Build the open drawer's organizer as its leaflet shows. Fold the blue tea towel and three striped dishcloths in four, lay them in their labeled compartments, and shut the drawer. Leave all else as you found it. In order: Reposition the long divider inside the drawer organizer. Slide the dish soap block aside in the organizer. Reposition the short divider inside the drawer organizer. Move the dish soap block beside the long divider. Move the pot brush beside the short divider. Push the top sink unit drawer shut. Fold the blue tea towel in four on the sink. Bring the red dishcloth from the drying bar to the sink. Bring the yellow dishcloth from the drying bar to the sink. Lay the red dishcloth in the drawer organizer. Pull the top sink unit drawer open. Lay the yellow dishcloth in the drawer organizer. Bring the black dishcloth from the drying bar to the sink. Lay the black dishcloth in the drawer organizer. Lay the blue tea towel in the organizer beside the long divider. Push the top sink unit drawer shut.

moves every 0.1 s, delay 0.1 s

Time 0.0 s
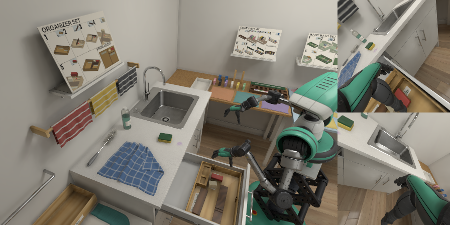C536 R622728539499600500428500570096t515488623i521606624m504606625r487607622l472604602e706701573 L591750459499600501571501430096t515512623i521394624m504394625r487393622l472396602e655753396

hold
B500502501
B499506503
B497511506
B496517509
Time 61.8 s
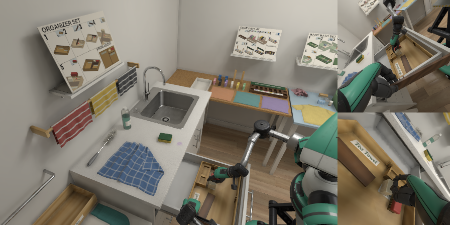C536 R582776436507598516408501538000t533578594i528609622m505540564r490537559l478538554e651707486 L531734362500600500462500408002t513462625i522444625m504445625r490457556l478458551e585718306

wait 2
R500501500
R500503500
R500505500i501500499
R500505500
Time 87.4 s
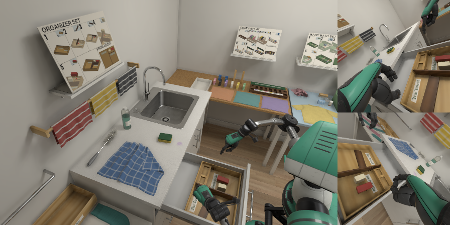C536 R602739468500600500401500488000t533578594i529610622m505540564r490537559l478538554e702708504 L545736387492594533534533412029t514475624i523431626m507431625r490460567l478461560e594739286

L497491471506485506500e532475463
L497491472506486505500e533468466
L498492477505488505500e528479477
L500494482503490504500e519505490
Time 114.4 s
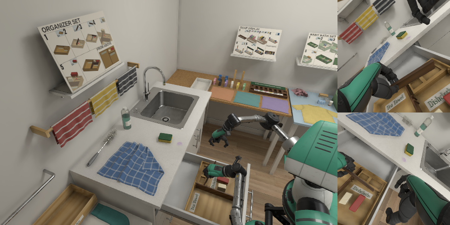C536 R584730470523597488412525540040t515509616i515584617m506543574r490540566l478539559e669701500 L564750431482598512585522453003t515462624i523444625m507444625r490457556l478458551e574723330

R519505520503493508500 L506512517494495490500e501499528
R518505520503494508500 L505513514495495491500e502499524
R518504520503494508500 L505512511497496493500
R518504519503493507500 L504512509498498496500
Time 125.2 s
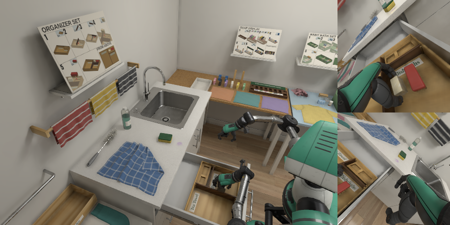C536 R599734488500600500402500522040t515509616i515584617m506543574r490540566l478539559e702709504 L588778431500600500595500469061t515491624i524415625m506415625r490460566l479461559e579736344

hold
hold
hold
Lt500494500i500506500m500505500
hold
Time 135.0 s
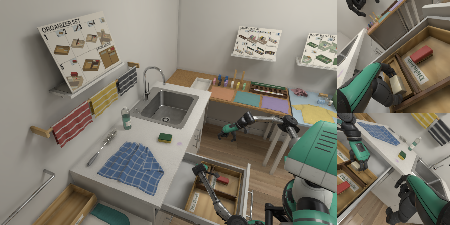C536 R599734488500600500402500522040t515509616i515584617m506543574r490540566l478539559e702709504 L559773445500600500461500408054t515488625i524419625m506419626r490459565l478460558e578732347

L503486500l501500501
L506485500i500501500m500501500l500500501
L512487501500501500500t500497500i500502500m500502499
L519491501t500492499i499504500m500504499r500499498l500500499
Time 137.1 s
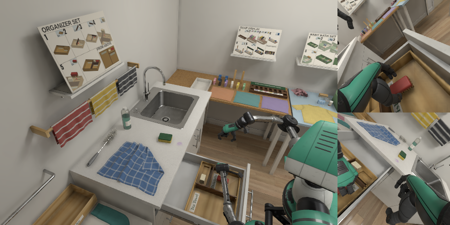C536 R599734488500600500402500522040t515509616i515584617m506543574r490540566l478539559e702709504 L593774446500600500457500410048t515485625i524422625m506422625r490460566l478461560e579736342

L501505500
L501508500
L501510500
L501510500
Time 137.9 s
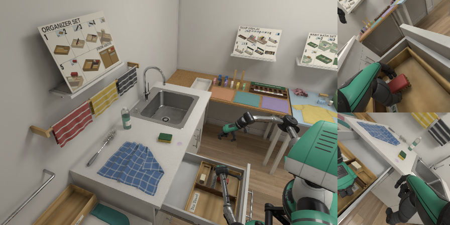C536 R599734488500600500402500522040t515509616i515584617m506543574r490540566l478539559e702709504 L593780446500600500457500410048t515485625i524422625m506422625r490460566l478461560e579739342

hold
Lt500497500i500503500m500503500
Lt500495500i500505500m500505500
Lt500495500i500505500m500505500
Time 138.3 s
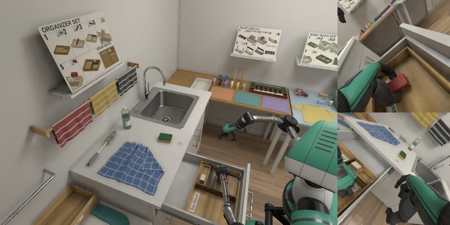C536 R599734488500600500402500522040t515509616i515584617m506543574r490540566l478539559e702709504 L593780446500600500457500410045t515483625i524424625m506423625r490460566l478461560e580739342

Lt500495500i500505500m500505500
Lt500496500i500505500m500505500
Lt500495500i500505500m500505500
Lt500500499i499500500m500502500
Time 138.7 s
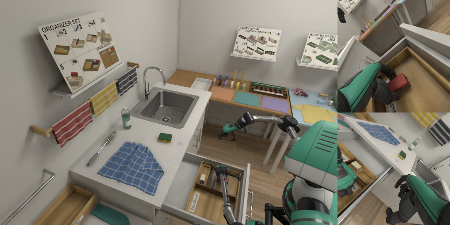C536 R599734488500600500402500522040t515509616i515584617m506543574r490540566l478539559e702709504 L593780446500600500457500410034t515479625i524430625m506429626r490460566l478461560e580739342

Lt500495499i499501500m500502499r500500499l501500499
Lt501490498i499503499m500503498r500500497l501500497
Lt501488498i500505499m500504498
Lm500505499r500500497l501500497
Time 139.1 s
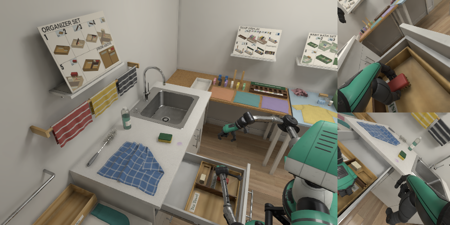C536 R599734488500600500402500522040t515509616i515584617m506543574r490540566l478539559e702709504 L593780446500600500457500410032t515477624i523430625m507430625r490460564l479461558e580739342

Li500505499r500500497l501500497
hold
Lr500500497l500500498
hold
Lm499505498r500499497l500500498
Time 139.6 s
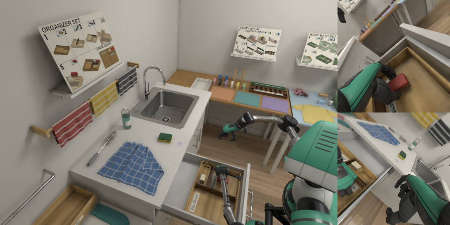C536 R599734488500600500402500522040t515509616i515584617m506543574r490540566l478539559e702709504 L593780446500600500457500410032t515477624i524430625m507430626r490460560l479461554e580739342

L500496499
L500492500
L500486500t500490498r500499498l500499499
L500481500
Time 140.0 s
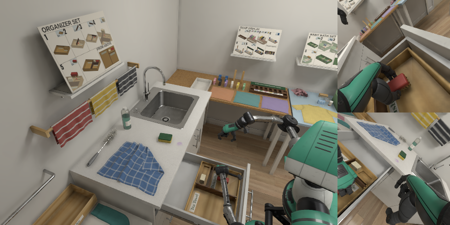C536 R599734488500600500402500522040t515509616i515584617m506543574r490540566l478539559e702709504 L593778446500600500457500410032t515477624i524430625m506430625r490459558l479460553e579739342

L500476500e496486502
L499474501500498500500r499498499l500499499
L496477502500494500500
L494483503500490500500
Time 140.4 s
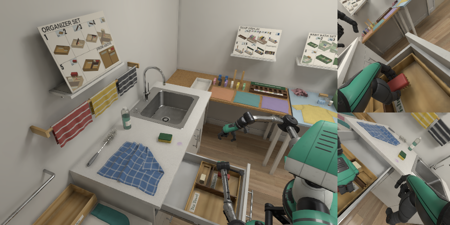C536 R599734488500600500402500522040t515509616i515584617m506543574r490540566l478539559e702709504 L593769446500600500459500409032t515477624i524430625m506430625r490458556l478459551e578734342

L492488503500487500500
L490492504500484500500
L489494505500482500500
L489495505500482500500
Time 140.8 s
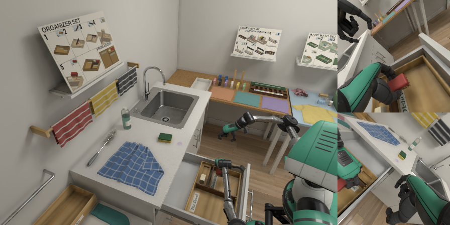C536 R599734488500600500402500522040t515509616i515584617m506543574r490540566l478539559e702709504 L589764448500600500478500402032t515477624i524430625m506430625r490457556l478459551e577731342

L489495505500482501500
L489495505500481501500
L489494505500481500500
L489495505500482500500
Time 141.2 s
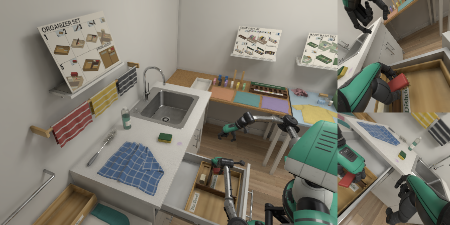C536 R599734488500600500402500522040t515509616i515584617m506543574r490540566l478539559e702709504 L584762450500600500505500400032t515477624i524430625m506430625r490457556l478459551e577729343

L489496506500482501500e499492506
L489496506500482501500
L489497506500482500500
L489498506500481500500
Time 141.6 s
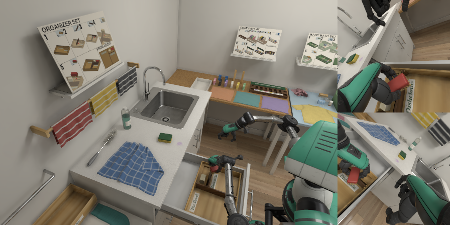C536 R599734488500600500402500522040t515509616i515584617m506543574r490540566l478539559e702709504 L580761453500600499531499405032t515477624i524430625m506430625r490457556l478459551e577726345

L490500507500481501500
L489501507500482501500
L490502507500482500500
L490502507500482500500
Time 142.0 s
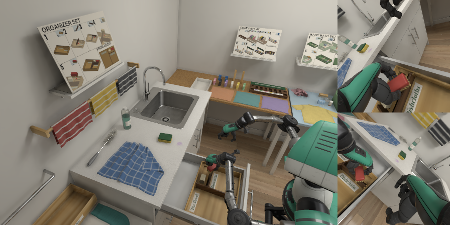C536 R599734488500600500402500522040t515509616i515584617m506543574r490540566l478539559e702709504 L575761456500600500555499417032t515477624i524430625m506430625r490457556l478459551e578725350

L490501508500482501500
L489501508500482501500e505494517
L490501507500481501500
L490502506500482501500
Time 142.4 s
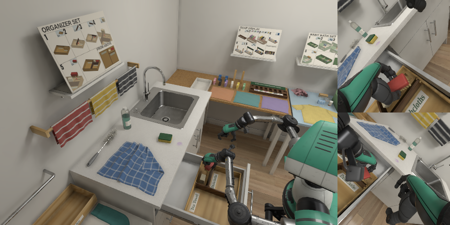C536 R599734488500600500402500522040t515509616i515584617m506543574r490540566l478539559e702709504 L570762459501600500575499434032t515477624i524430625m506430625r490457556l478459551e580724357

L491504506500484500500
L493506505500486500500
L496510504500489500500
L498512502500493501500
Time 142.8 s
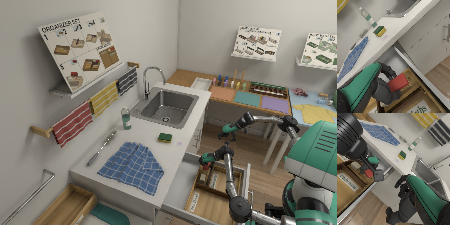C536 R599734488500600500402500522040t515509616i515584617m506543574r490540566l478539559e702709504 L567764462501600500588499453032t515477624i524430625m506430625r490457556l478459551e583724364

L498513500500496501500
L500512500500497501500
L500510500500498500500
L501506500
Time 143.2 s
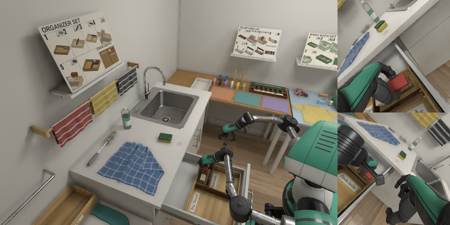C536 R599734488500600500402500522040t515509616i515584617m506543574r490540566l478539559e702709504 L567770462500600500591500459032t515477624i524430625m506430625r490457556l478459551e585726366

L500502500
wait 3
L500500500
L501501500
L501503501
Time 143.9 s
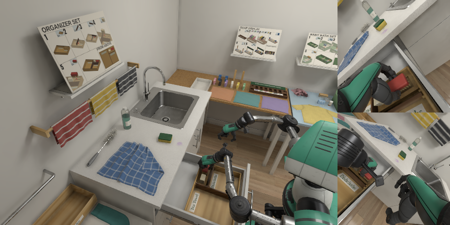C536 R599734488500600500402500522040t515509616i515584617m506543574r490540566l478539559e702709504 L567771462500600500591500459032t515477624i524430625m506430625r490457556l478459551e585727366

L501504501
L500504500
L500504499
L500505499
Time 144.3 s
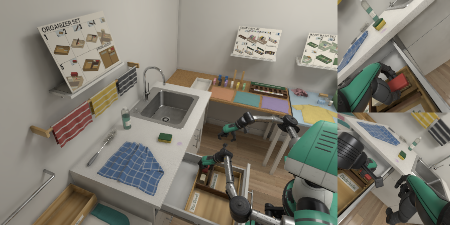C536 R599734488500600500402500522040t515509616i515584617m506543574r490540566l478539559e702709504 L567772463500600500591500459032t515477624i524430625m506430625r490457556l478459551e585728366

L500505500
L500504500
L500503500
L500503500
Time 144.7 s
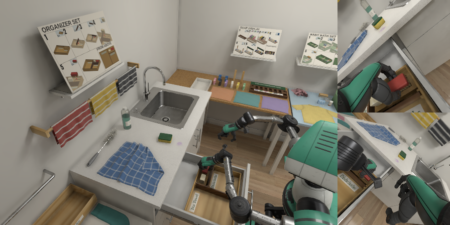C536 R599734488500600500402500522040t515509616i515584617m506543574r490540566l478539559e702709504 L567774463500600500591500459032t515477624i524430625m506430625r490457556l478459551e585729366

L500499500
hold
L500499500
hold
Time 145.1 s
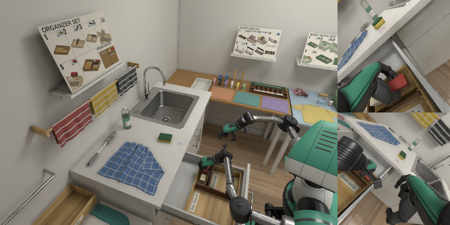C536 R599734488500600500402500522040t515509616i515584617m506543574r490540566l478539559e702709504 L567774463500600500591500459032t515477624i524430625m506430625r490457556l478459551e585729366

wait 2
Lt500493499i499504499m500503499
L501499499t500498500i500501500m500501500
Lt500501500i500499500m500499500
Lt500501500i500498500m500498500
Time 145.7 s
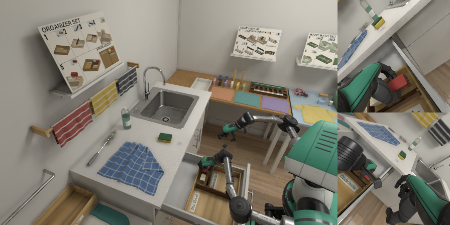C536 R599734488500600500402500522040t515509616i515584617m506543574r490540566l478539559e702709504 L567774463500600500591500459033t515478625i524430625m506430625r490457556l478459551e585729366

Lt500502500i500498500m500498500
Lt500502500i500497500m500498500
Li500498500m500498500
Lm500498500
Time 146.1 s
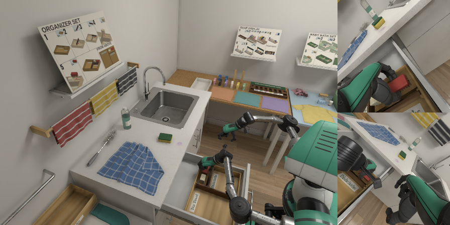C536 R599734488500600500402500522040t515509616i515584617m506543574r490540566l478539559e702709504 L567774463500600500591500459038t515480625i524427625m506428625r490457556l478459551e585729366

L500498500m500498500
L500496500t500501500i500499500m500497500
L501492500r500500501l500500501
L501489500i500499500m500499500r500502504l500500503
L501486498r500501503l500501503
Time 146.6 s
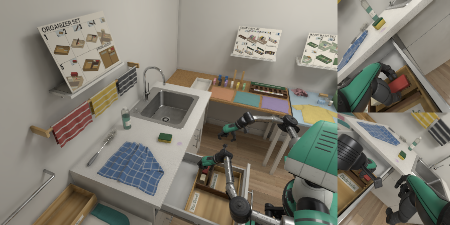C536 R599734488500600500402500522040t515509616i515584617m506543574r490540566l478539559e702709504 L567773463500600500591500459041t515481625i524426625m506425625r490457556l478459551e585728366

L500484496r500502506l501502505
L499481491l501501503
L499478486r500500504l500500503
L498476481r500500502l500500502
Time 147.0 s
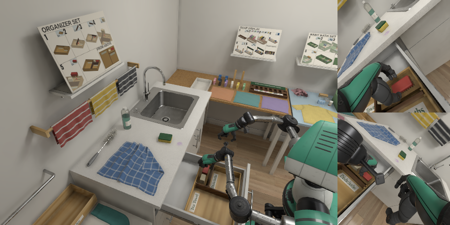C536 R599734488500600500402500522040t515509616i515584617m506543574r490540566l478539559e702709504 L567765460500600500591500459042t515481625i524425625m506425625r490460563l478460557e583725363

L497476477r500500502
L496475475r500500502l501500501e490489479
L497474475l501500501
L497476477
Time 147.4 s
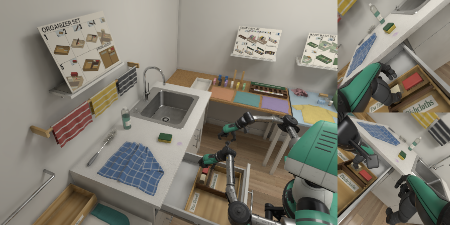C536 R599734488500600500402500522040t515509616i515584617m506543574r490540566l478539559e702709504 L566756452500600500591500459042t515481625i524425625m506425625r490460565l478460558e580723357

L498480480
L498486486
L498491491
L499496496
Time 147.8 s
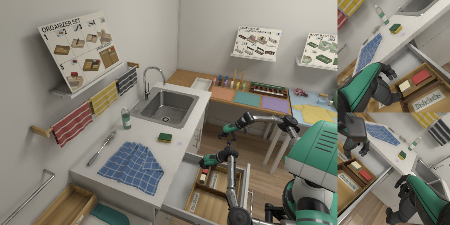C536 R599734488500600500402500522040t515509616i515584617m506543574r490540566l478539559e702709504 L564748443500600500591500459042t515481625i524425625m506425625r490459566l479460559e577720350

hold
hold
R500499500 L501499500
R501492499e499498500 L501492499e504505503
R502483499500500501500e499493499 L501483499e510508507
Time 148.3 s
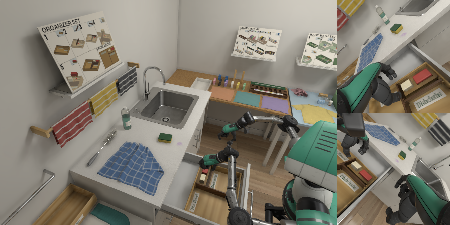C536 R599734488500600500402500522040t515509616i515584617m506543574r490540566l478539559e702709504 L564747442500600500591500459042t515481625i524425625m506425625r490459566l479460559e577719349

R502475499e498488498 L502476499500500501500e515505509
R501473499e496486498 L502474500e517501510
R500476499e495487498 L501476500e517498510
R499481500e496488497 L500482500e518499509
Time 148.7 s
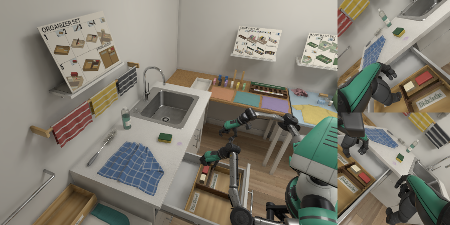C536 R600724488499600500402499522040t515509616i515584617m506543574r490540566l478539559e701705503 L564737442499600500591501459042t515481625i524425625m506425625r490459566l479460559e582721352

R498487501500500499500e498488497 L499488500499500499500e519500508
R499495500e498494498 L499496500e516506508
R500501500e498501499 L500502500e509508505
Le503506502
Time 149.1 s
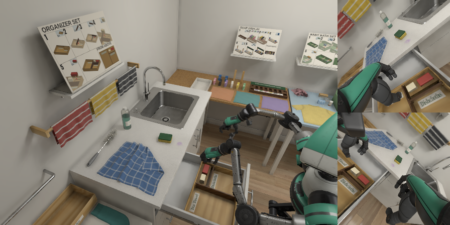C536 R600719488500600500402500522040t515509616i515584617m506543574r490540566l478539559e700701502 L564732442501600500591499459042t515481625i524425625m506425625r490459566l479460559e590723356

hold
hold
R500498500 L505498498500502500500t500498500i500502500m500502500
R500498501 L510498497501504501500t501496500m500501500e496499492
